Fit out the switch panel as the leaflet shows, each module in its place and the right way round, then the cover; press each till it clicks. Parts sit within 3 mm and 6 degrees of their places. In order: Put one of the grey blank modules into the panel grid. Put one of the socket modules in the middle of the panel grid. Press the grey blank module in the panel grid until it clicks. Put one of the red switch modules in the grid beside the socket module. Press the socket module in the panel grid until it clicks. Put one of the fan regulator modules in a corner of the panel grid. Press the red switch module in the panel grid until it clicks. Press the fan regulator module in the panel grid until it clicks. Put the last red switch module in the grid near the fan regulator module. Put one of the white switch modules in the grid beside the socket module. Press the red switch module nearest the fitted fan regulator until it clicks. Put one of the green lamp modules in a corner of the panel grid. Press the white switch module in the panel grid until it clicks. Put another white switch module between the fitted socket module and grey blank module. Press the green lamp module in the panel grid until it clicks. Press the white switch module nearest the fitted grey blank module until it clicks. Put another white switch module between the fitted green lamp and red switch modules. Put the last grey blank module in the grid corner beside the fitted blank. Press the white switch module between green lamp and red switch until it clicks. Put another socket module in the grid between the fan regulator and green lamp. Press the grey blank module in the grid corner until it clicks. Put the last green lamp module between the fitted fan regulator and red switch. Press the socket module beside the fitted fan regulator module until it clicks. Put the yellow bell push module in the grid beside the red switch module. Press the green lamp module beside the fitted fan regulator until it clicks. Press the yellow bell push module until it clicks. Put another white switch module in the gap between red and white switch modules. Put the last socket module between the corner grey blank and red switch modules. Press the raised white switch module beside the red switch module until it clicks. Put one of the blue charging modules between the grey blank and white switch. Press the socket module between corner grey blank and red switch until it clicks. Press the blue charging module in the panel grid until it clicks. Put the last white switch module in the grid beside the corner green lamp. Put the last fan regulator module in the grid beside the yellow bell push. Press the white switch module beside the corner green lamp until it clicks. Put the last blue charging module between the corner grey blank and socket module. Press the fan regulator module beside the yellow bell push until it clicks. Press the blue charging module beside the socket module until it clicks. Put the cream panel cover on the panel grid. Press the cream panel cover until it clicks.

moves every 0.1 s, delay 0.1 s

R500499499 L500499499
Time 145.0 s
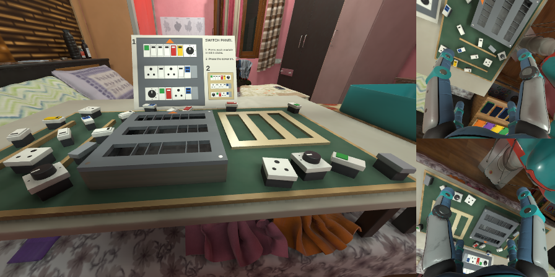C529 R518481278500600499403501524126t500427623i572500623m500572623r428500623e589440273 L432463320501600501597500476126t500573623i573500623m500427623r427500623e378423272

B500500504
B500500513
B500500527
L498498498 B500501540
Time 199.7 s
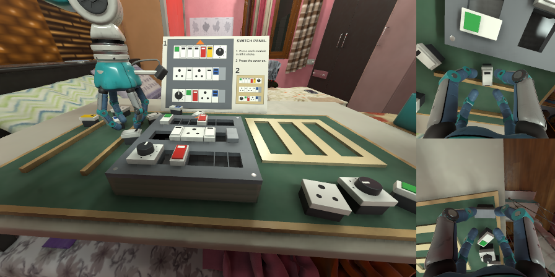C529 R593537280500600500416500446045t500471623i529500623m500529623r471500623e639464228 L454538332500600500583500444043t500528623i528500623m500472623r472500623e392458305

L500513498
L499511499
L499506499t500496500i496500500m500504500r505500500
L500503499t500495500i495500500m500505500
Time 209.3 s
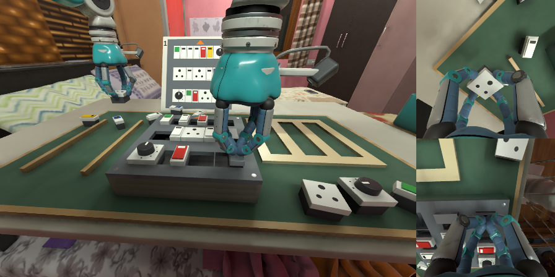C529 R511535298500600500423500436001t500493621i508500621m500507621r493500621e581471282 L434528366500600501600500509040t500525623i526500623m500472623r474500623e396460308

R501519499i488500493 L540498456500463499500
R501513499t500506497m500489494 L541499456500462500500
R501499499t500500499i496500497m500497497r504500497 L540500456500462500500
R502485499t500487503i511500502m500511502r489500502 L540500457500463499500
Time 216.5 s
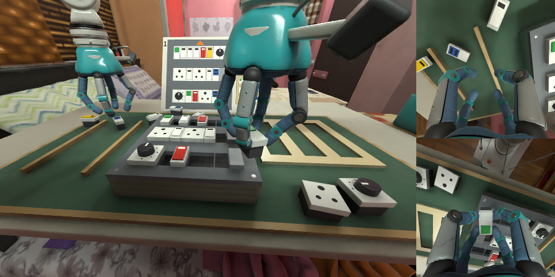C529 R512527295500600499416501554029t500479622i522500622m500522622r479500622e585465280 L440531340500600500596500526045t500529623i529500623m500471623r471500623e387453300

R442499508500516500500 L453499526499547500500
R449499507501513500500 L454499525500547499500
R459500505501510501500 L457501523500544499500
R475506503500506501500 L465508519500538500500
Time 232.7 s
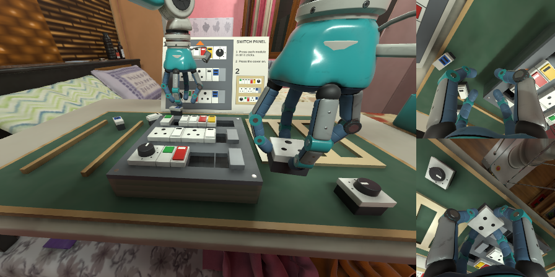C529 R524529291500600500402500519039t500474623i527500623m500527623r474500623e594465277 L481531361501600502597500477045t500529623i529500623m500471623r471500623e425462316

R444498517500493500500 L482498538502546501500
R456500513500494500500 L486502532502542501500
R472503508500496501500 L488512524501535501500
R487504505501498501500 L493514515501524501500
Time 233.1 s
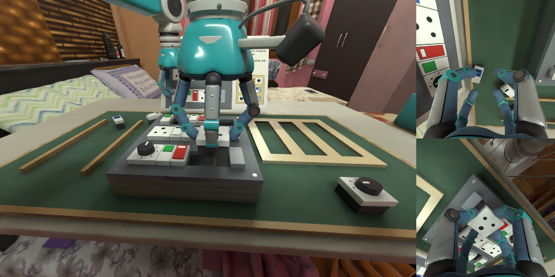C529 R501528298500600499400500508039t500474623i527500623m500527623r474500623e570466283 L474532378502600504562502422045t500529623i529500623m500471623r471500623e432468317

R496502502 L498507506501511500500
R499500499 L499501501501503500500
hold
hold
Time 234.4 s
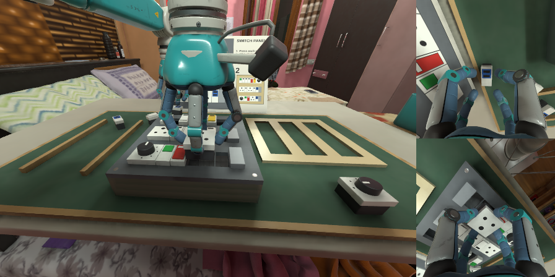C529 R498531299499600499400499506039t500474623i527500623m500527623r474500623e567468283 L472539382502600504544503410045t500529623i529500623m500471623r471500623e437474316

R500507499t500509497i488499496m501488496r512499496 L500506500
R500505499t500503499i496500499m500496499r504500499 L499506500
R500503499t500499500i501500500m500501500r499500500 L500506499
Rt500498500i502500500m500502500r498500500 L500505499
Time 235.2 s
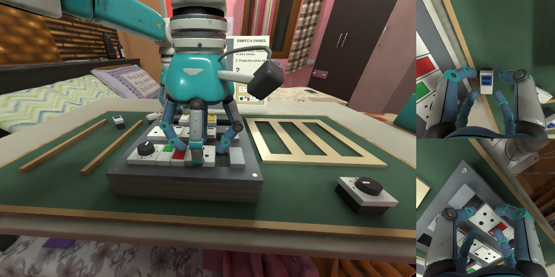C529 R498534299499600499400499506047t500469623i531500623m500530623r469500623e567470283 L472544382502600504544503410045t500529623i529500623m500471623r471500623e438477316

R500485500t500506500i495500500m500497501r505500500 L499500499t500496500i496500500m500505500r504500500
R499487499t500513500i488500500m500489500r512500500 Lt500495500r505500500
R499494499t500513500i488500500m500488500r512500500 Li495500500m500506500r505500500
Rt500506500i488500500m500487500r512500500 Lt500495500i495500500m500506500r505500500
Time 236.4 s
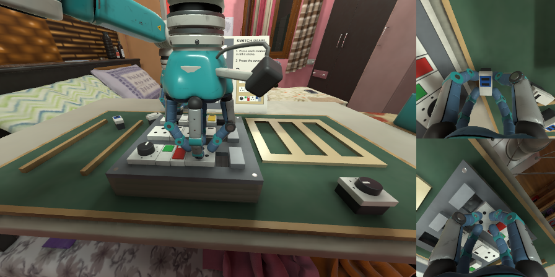C529 R497535299500600500400500506020t500483624i517500623m500517623r484500623e567470283 L472545382502600504544503410030t500522622i522500622m500479623r478500623e439478316

R500518499 L501494499
R500519500 L500491499500499500500i489500496
R501518500499500500500 L500487499500498500500r513500495
Rt500501500 L501484498500498500500t500492497m500513495
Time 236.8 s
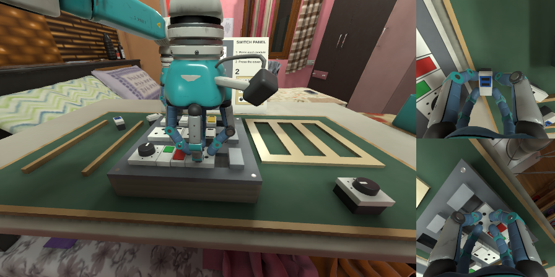C529 R497536300500600500400500506020t500483623i517500623m500517623r483500623e566471284 L472543382502600505545504411030t500522622i522500622m500479623r478500623e438477317

R501515499t500495501i506500501m500506501r494500501 L502483496500496500500i488500495m500513494
R501502499t500485500i517500500m500516500r484500500 L505481491500492500500r513500494
R502488499t500478500i524500500m500524500r476500500 L508480485500488500500m500514494r514500494
R511484497t500477500i525500500m500525500r476500500 L510478482500486500500t500492496
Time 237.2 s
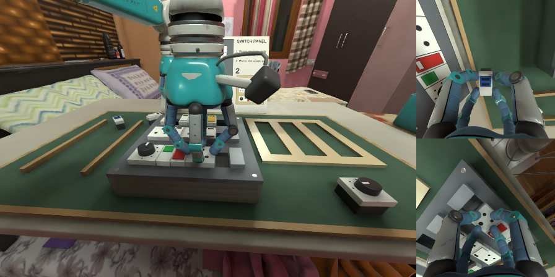C529 R498535299501600499400501506034t500475623i524500623m500523622r476500623e567470283 L474535378501600505553504415029t500522622i522500622m500479623r478500622e433471317

R523490494t500492500i509500500m500512500r491500500 L511478478500484500500t500491496i487500494e490479499
R539497491t500501500i499500500m500501500r501500500 L517486468500475500500e490479497
R551498490500499500500t500505501m500495501 L523494458500465500500i486500494m500515493r515500493
R559499488 L527498451500459500500
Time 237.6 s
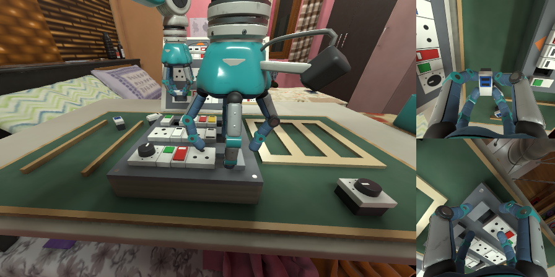C529 R510532296500600500400500506062t500463623i537500623m500539623r463500623e577468282 L480529366500600505577503436029t500521622i522500622m500479623r478500622e428462316

R563498486500499500500t500502500m500497500e559495479 L529498447501457499500
R566499486e560493472 L530499445501455499500
R567499486500499499500 L530499445500454499500
R560504487500499499500 L531499445500454499500
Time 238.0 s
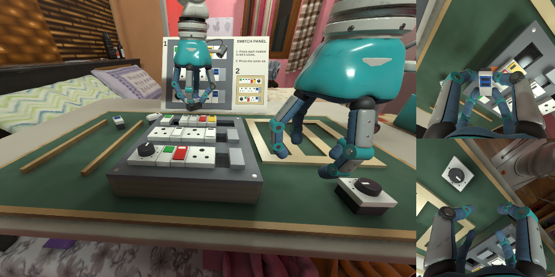C529 R539532290500600500400500504056t500465623i535500623m500535623r465500623e604466273 L493528343498600504600502497029t500521622i522500622m500479622r478500622e429456315

R548513490 L531499445500454499500
R530513494 L526500452500460499500e525489496
R512506497 L520502463500469500500
R502501499 L512503477500480500500
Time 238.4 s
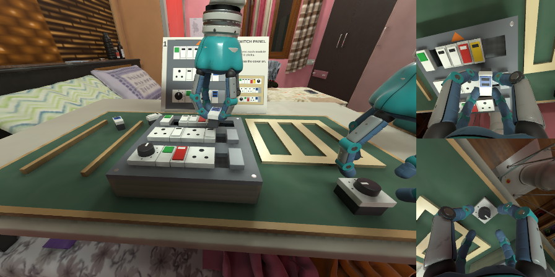C529 R556537287500600500400500503056t500465623i535500623m500535623r465500623e621467259 L505528321497600501583502555029t500521622i522500622m500479622r478500622e438451314

L505502490
L501500497500498499500
hold
hold
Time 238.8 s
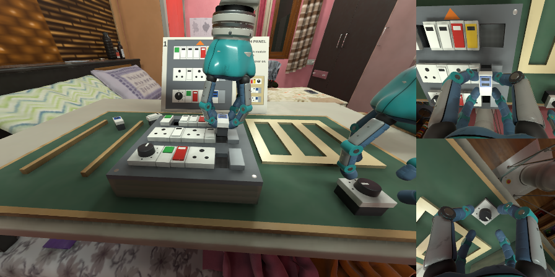C529 R557537287500600500400500503056t500465623i535500623m500535623r465500623e621468259 L508530316497600501575502566029t500521622i522500622m500479622r478500622e442450313

hold
hold
hold
L499499500
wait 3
L500503499500501500500
L500507499499501500500
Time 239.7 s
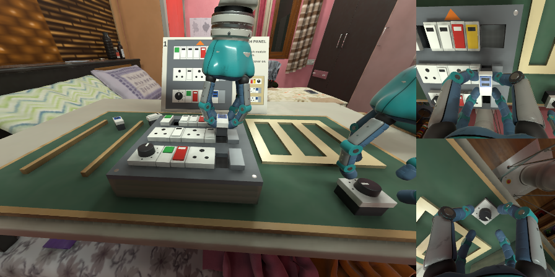C529 R557537287500600500400500503056t500465623i535500623m500535623r465500623e621467259 L507530317497600501575502566029t500521622i522500622m500479622r478500622e442450313

L500508499
L500507499t500493497i490500496m499511495r511500495
L500505499t500498499i496500499m500504499r504500499
L500503499t500501500i501500500m500499500r499500500
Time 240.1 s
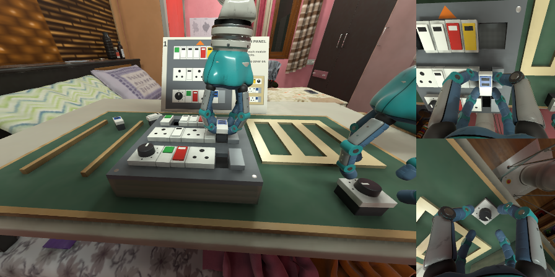C529 R557537287500600500400500503056t500465623i535500623m500535623r465500623e621467259 L508533317497600500576502565029t500521622i522500622m500479622r478500622e442453314

L499502499t500502500i502500500m500498500r498500500
Lt500503500i503500500m500497500r497500500
Lt500504500i504500500m500496500r496500500
L500498499t500507500i507500500m500491500r494500500
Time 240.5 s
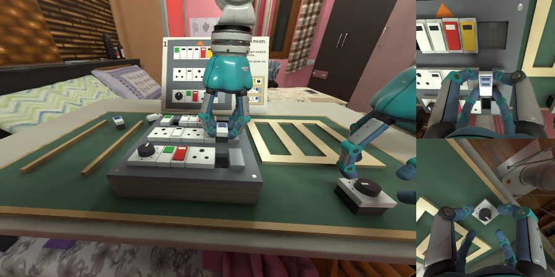C529 R557537287500600500400500503056t500465623i535500623m500535623r465500623e621468259 L508535317497600500576502565033t500524622i524500622m500477622r476500623e442453314

L500491499i509500501m500490501r494500500
L500484499t500497500i499500501m500501501r504500500
L500486499500500499500t500490501i490500501m500510501r511500501
L500493499t500489500r511500500
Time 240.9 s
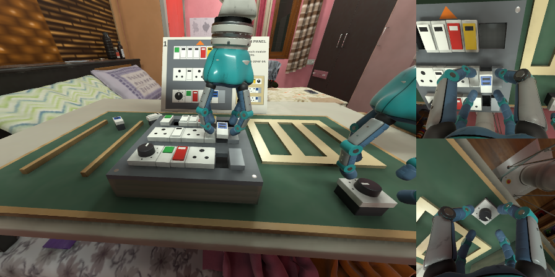C529 R557537287500600500400500503056t500465623i535500623m500535623r465500623e621467259 L508532317497600500576502565046t500529623i530500623m500470623r471500623e442452313

L500497500501500499500t500489500i487500500m500513500r512500500
L500499500501500499500t500488500i487500499m500513499r512500499
L499499499500500499500t500497499i494500498m500506498r506500498
L499501499500500499500t500498500i496500499m500504499r503500499
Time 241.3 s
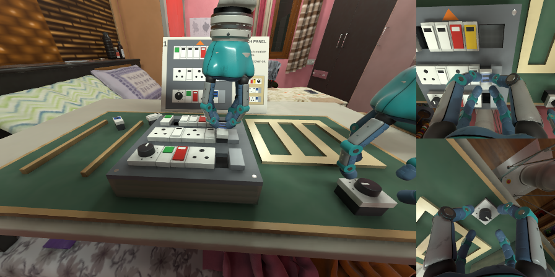C529 R557537287500600500400500503056t500465623i535500623m500535623r465500623e621467259 L508530317499600500576501565017t500515623i516500624m500484624r485500623e441451313

L500504499t500498499i497500499m500503499r503500499
L500508499t500493497i491500496m500509496r508500496
L500511499t500499500i501500500m500500501r499500500
L499514499t500498499i496500498m500504498r504500498
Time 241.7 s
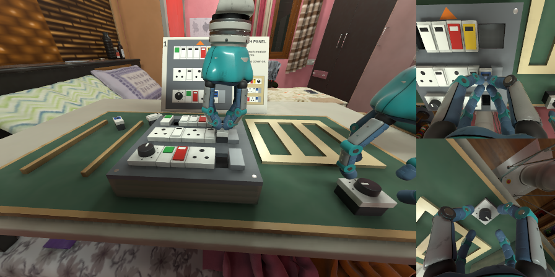C529 R557537287500600500400500503056t500465623i535500623m500535623r465500623e621467259 L508532317500600500576500565007t500511622i510500621m500490622r490500621e441452314

L499518499t500495498i492500496m500509495r508500496
L499524499t500494497i488500494m500513493r512500494
L499524499
L499521500i491500495m500511495r510500495
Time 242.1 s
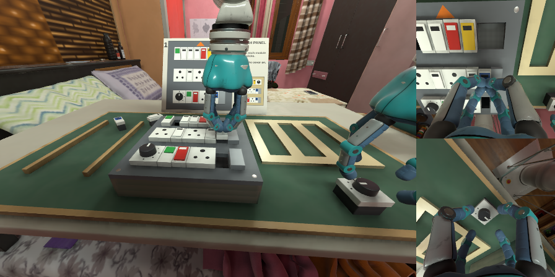C529 R557537287500600500400500503056t500465623i535500623m500535623r465500623e621468260 L508534317501600502576498565001t500507619i507500619m500492620r492500620e441454315

L499507500t500503502i499500499m500503499r502500499
L497487502t500514503i512500502m500488502r488500502
L492483506500502500500t500521504i521500504m500479503r479500503
L485491511500506500500t500519503i520500504m500480503r480500503
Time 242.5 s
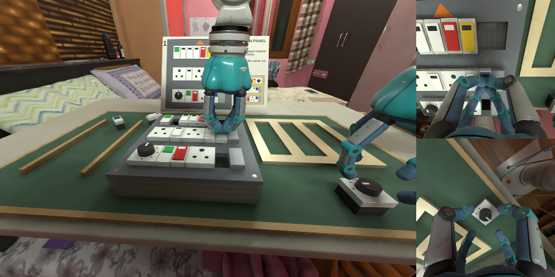C529 R556537287500600500400500503056t500465623i535500623m500535623r465500623e621467259 L507534317500600500576500565006t500511620i509500620m500491620r491500620e440453314

L472498523500510500500i514500502
L461498534499514500500t500504500
L455498539499519500500e464504500
L454498540500523500500e467503498
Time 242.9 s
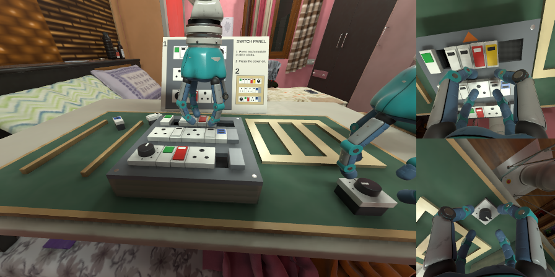C529 R557537287500600500400500503056t500465623i535500623m500535623r465500623e621467259 L496532327500600500585500553044t500529623i528500623m500472623r472500623e429453314

L454498540500526500500
L453498540499526500500
L453499540499523500500
L456500538500520500500
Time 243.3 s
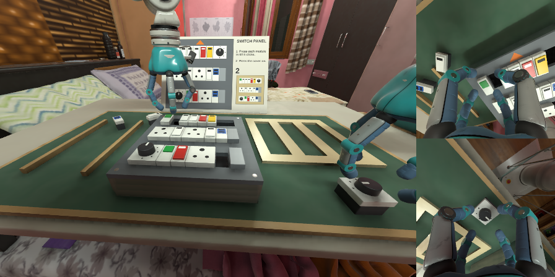C529 R557537287500600500400500503056t500465623i535500623m500535623r465500623e621467259 L475531346500600500598500519044t500529623i529500623m500471623r471500623e415455313

L464507531500515500500
L474513523500510500500
L486510512
L496504504
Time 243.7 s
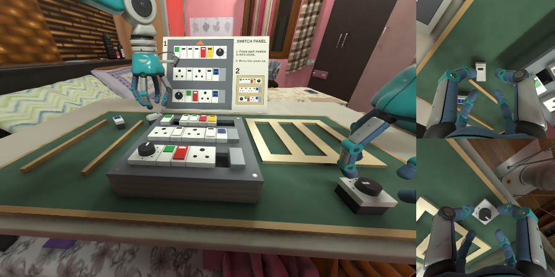C529 R557537287500600500400500503056t500465623i535500623m500535623r465500623e621467259 L459535360500600500600500496044t500529623i529500623m500471623r471500623e409461313

hold
hold
L500498499
hold
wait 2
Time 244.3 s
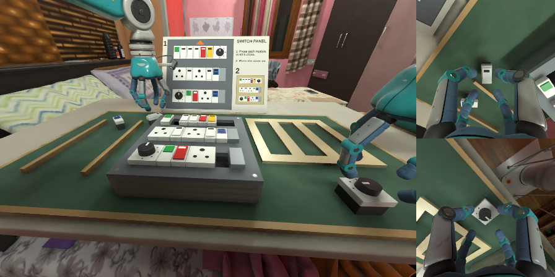C529 R557537287500600500400500503056t500465623i535500623m500535623r465500623e621467259 L458536361500600500600500495044t500529623i529500623m500471623r471500623e409462313

L500505498
L500511498500499500500
L500515498
L500515499
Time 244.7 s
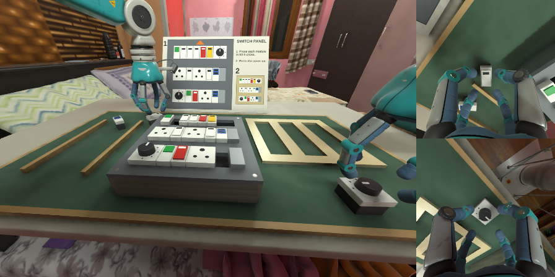C529 R557537287500600500400500503056t500465623i535500623m500535623r465500623e621467259 L458540361500600500600500496044t500529623i529500623m500471623r471500623e409463313

L500512499
L500507499t500496500i496500500m500505500r504500500
L500503499t500495500i495500500r505500500
L500501499m500505500
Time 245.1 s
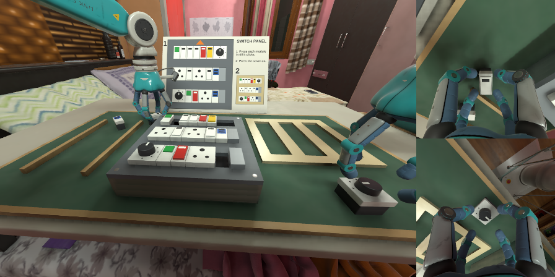C529 R557537287500600500400500503056t500465623i535500623m500535623r465500623e621467259 L459545361500600500600500496041t500527623i528500623m500473623r473500623e410466314

Lt500495500i495500500m500506500r505500500
Lt500496500i495500500r505500500
Lt500498499i496500499m500504498r504500499
L500496498500499500500t500494497i491500496m500510495r509500496
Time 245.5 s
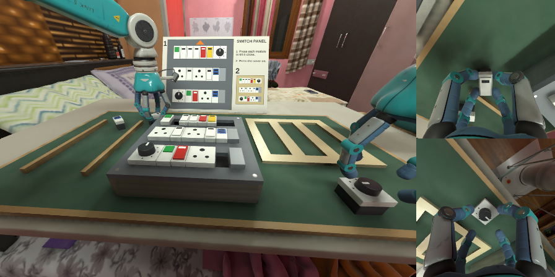C529 R557537287500600500400500503056t500465623i535500623m500535623r465500623e621467259 L459545361500600500600500496033t500523623i524500624m500477624r477500624e410467314

L502485496500497500500t500490495i485500493m500516492r515500493
L506471493501495500500i485500493r515500493
L514461484501488500500e499473496
L523459474500480500500i487500494
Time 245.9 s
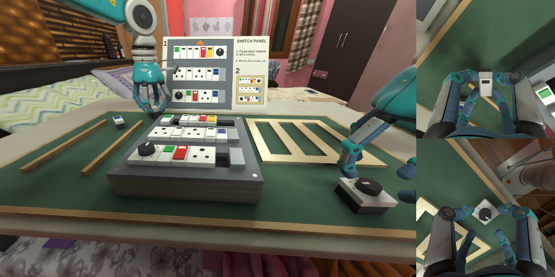C529 R557537287500600500400500503056t500465623i535500623m500535623r465500623e621467259 L461537359500600501600500503029t500522622i521500622m500479622r478500622e409463313

L530472467500473500500
L534489463500468499500
L531498465500469499500
L526499471500473499500
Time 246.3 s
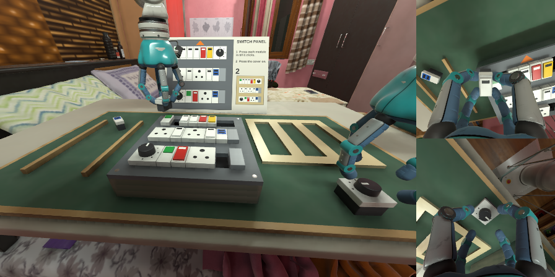C529 R557537287500600500400500503056t500465623i535500623m500535623r465500623e621468259 L474528344501600500590499543029t500522622i521500622m500479622r478500622e412453312

L518502480500480499500
L509505490500487500500
L503505496500494500500
hold
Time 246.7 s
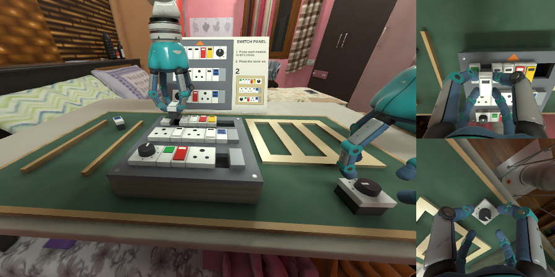C529 R557537287500600500400500503056t500465623i535500623m500535623r465500623e621468259 L481530337501600500576499565029t500522622i521500622m500479622r478500622e416452313

L500500499
hold
hold
hold
R500503499500499500500 L499502501
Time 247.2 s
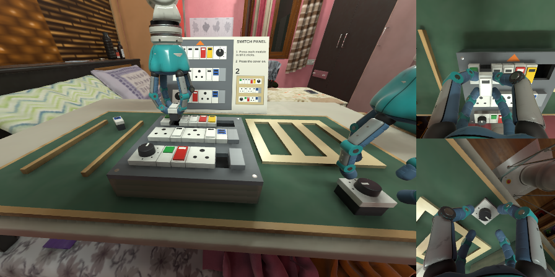C529 R557537287500600500400500503056t500465623i535500623m500535623r465500623e621467259 L481530337502600500576499565029t500522622i521500622m500479622r478500622e416453313

R500507499 L499506502
R500510499 L500507501
R500510499 L500506500t500493497i490500496m500511496r511500495
R500510499 L500504499t500498499i497500499m500504499r504500499
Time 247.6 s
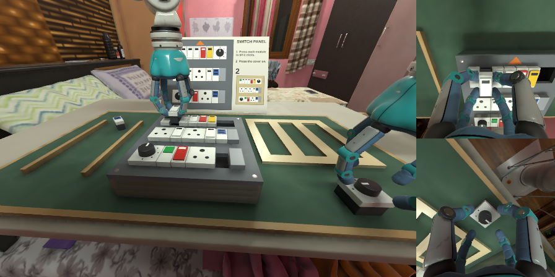C529 R557540287500600500400500503056t500465623i535500623m500535623r465500623e621469259 L481533338502600500576499565029t500522622i521500622m500479622r478500622e416454313

R500509499 L500502499t500501500i501500500m500499500r499500500
R500507500 Lt500502500i502500500m500498500r498500500
R500505500t500504500i497500500m500496500r504500500 Lt500503500i503500500m500497500r497500500
Rt500510500i489500500m500490500r511500500 Lt500504500i504500500m500496500r496500500
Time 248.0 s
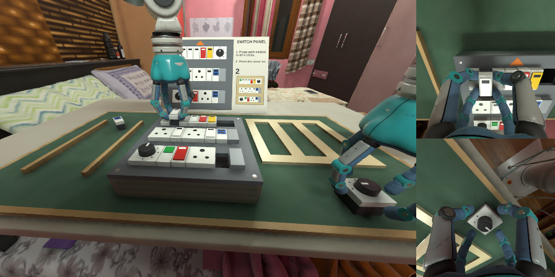C529 R557545287500600500400500503056t500465623i535500623m500535623r465500623e621472260 L481534338502600500576499565033t500523622i523500622m500477623r477500622e417455314

R500500499t500503499i495500499m500495499r505500499 L500498499t500507500i506500500m500493500r493500500
R500500499t500502500i499500500m500498500r502500500 L500490498t500507501r492500501
Ri496500500m500498500r504500500 L500482498t500497501i497500501m500504500r501500501
Rt500499501i497500501m500501501r503500501 L500485499t500490501i490500501m500511501r510500501
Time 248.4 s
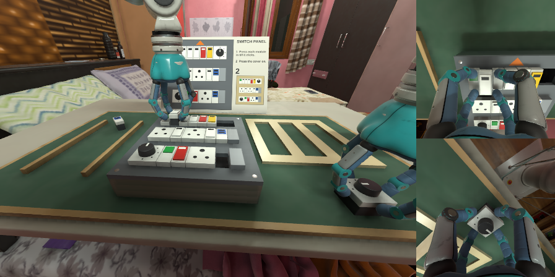C529 R557546287500600500400500503045t500471623i529500622m500529623r471500622e621473260 L481533337502600500576499565045t500530622i529500622m500471623r471500622e416454313

Rr504500500 L500493499t500488500i489500500
Rt500502499i498500499m500497499 L500497499500500501500t500487500i488500500m500512500r512500500
Rt500507498i491500497m500490497r509500497 Lt500488500i488500500m500509500r513500500
Rt500511496i485500494m500484494r515500494 L500499499500500501500t500496498i494500498m500507497r507500497
